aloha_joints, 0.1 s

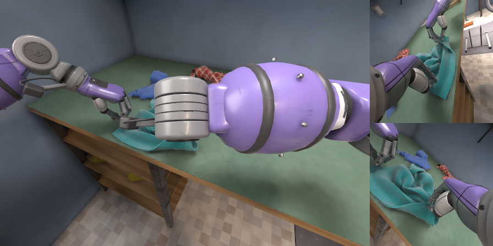R joints 126 14 -87 120 46 -101 97, 485 66 52, 14 1 -99, 99 5 14, 0, tips 13 44 122, 21 57 125, 3 58 125, -13 53 122. L joints 111 73 -68 101 113 -67 -42, 512 268 49, 2 -5 -100, -41 91 -5, 0, tips 15 -51 118, 24 -53 125, 4 -48 123, -13 -54 122. Torso joints 254. Base. Head 10 42. Camera 213 15 343, 73 13 -67, 17 -98 0
[1.946, 1.274, -1.194, 1.767, 1.969, -1.164, -0.735, 0.00, 0.015, -0.051, 0.118, 0.024, -0.053, 0.125, 0.004, -0.048, 0.123, -0.013, -0.054, 0.122, 2.192, 0.248, -1.522, 2.092, 0.798, -1.757, 1.694, 0.00, 0.013, 0.044, 0.122, 0.021, 0.057, 0.125, 0.003, 0.058, 0.125, -0.013, 0.053, 0.122, 0.254, 0.000, 0.000, 0.000, 0.175, 0.732]

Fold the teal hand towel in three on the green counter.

[1.931, 1.291, -1.190, 1.778, 1.985, -1.141, -0.753, 0.13, 0.013, -0.030, 0.123, 0.024, -0.063, 0.127, 0.003, -0.060, 0.126, -0.013, -0.062, 0.122, 2.192, 0.248, -1.522, 2.092, 0.799, -1.757, 1.694, 0.00, 0.021, 0.075, 0.103, 0.019, 0.034, 0.114, 0.005, 0.046, 0.119, -0.013, 0.052, 0.121, 0.254, 0.000, 0.000, 0.000, 0.176, 0.732]
